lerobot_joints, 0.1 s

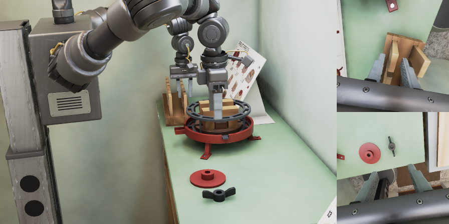R joints 139 49 -127 122 -76 27 -19, 430 -358 272, 0 0 -100, -8 -100 0, 60. L joints 114 35 -126 117 -63 8 -109, 471 267 123, 0 0 -100, -99 12 0, 32. Torso joints 710. Base. Camera 141 -1444 676, 14 93 -34, 98 -17 -6
{"right_j1.pos": 139.2, "right_j2.pos": 49.0, "right_j3.pos": -127.4, "right_j4.pos": 122.3, "right_j5.pos": -75.8, "right_j6.pos": 26.8, "right_j7.pos": -18.9, "right_grip.pos": 55, "left_j1.pos": 113.7, "left_j2.pos": 34.9, "left_j3.pos": -125.5, "left_j4.pos": 117.4, "left_j5.pos": -62.7, "left_j6.pos": 7.7, "left_j7.pos": -108.7, "left_grip.pos": 29, "t1.pos": 710.0, "forward.pos": 0.0, "left.pos": 0.0, "turn_left.pos": 0.0}

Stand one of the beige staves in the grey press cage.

{"right_j1.pos": 139.3, "right_j2.pos": 49.1, "right_j3.pos": -127.4, "right_j4.pos": 122.4, "right_j5.pos": -75.9, "right_j6.pos": 26.8, "right_j7.pos": -18.9, "right_grip.pos": 55, "left_j1.pos": 111.7, "left_j2.pos": 34.8, "left_j3.pos": -125.9, "left_j4.pos": 117.2, "left_j5.pos": -62.0, "left_j6.pos": 5.6, "left_j7.pos": -108.9, "left_grip.pos": 0, "t1.pos": 710.1, "forward.pos": 0.0, "left.pos": 0.1, "turn_left.pos": 0.0}
